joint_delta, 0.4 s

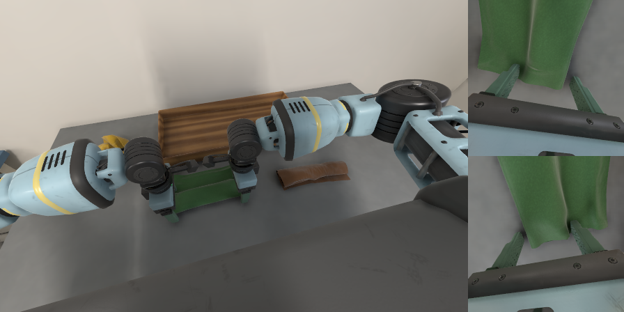R joints 105 31 -102 112 79 -77 -8, 412 -103 13, 1 1 -100, 100 1 1, 80. L joints 94 31 -89 113 73 -88 -8, 408 100 13, 0 -1 -100, -100 -1 0, 86. Torso joints 452. Base. Head -14 52. Camera 159 -19 500, 60 -15 -78, -25 -97 0

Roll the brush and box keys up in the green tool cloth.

R499497500495505497499490 L499499499497503500493488 B500500500
